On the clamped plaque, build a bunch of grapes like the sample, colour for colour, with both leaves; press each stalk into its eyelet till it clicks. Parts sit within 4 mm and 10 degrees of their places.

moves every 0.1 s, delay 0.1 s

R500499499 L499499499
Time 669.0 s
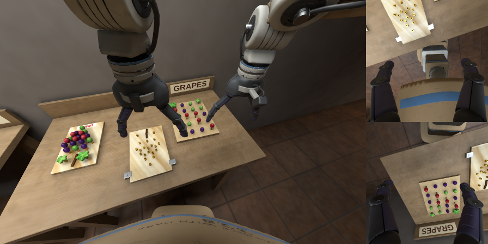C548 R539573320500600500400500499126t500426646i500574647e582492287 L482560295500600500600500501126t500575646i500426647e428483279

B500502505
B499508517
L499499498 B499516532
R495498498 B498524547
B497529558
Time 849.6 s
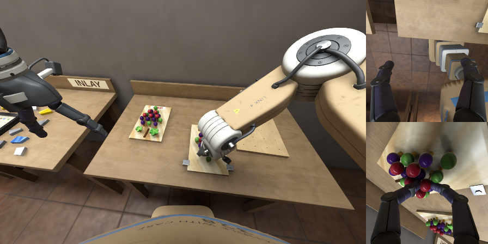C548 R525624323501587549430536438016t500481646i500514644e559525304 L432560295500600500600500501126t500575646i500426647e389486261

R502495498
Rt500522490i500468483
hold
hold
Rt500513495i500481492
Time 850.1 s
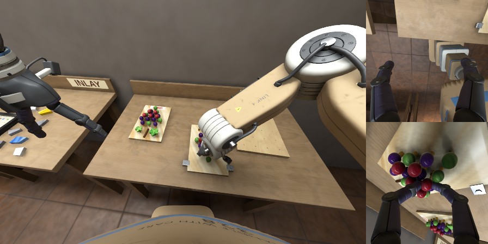C548 R525623322502588548430535437016t500483646i500516646e559524303 L432560294500600500600500501126t500575646i500426647e388486260

Rt500501500i500498500
Rt500498500i500502500
R501497498t500496500i500504500
Ri500504499
hold
hold
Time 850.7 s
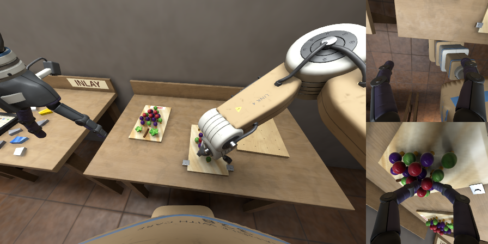C548 R525623322502588548431535437024t500478646i500519646e559524303 L432560294500600500600500501126t500575646i500426647e388486260

hold
Ri500502501
R500499498
hold
R501497499
R502492499
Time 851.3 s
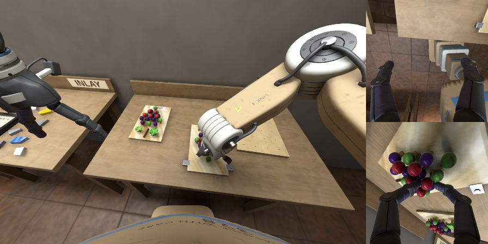C548 R524623322502588548431535437027t500478646i500521646e558524303 L431560294500600500600500501126t500575646i500426647e388486261

R504485500e504486497
R512482505501501500500t500499500i500501500
R527484514501502501500
R540489521500505503500
R550496527501510504500
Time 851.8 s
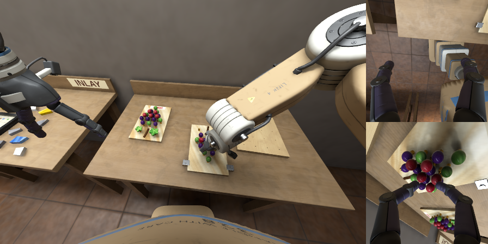C548 R530616325501588548430535438035t500477646i500529647e566517302 L432560295500600500600500501126t500575646i500426647e389486261

R551499528502512506500t500499500i500498500
R549499526503513507500
R547498524502513506500t500498500i500501500e552514488
R547498525502513506500
R547499525502513507500t500498500i500501500
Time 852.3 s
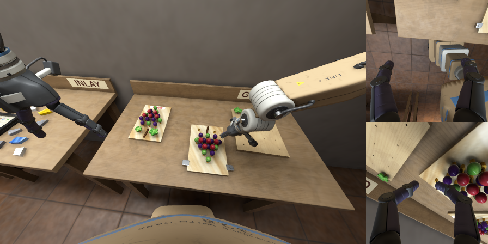C548 R555615340503587550415528456031t500476646i500524647e595521298 L431560294500600500600500501126t500575646i500426647e388486260

R549499526503514507500i500501500e540517481
R548499526503513506500t500499500i500502500e533517482
R549499526502514506500
R547499525502513507500t500499500
R546498525503513507500i500501500
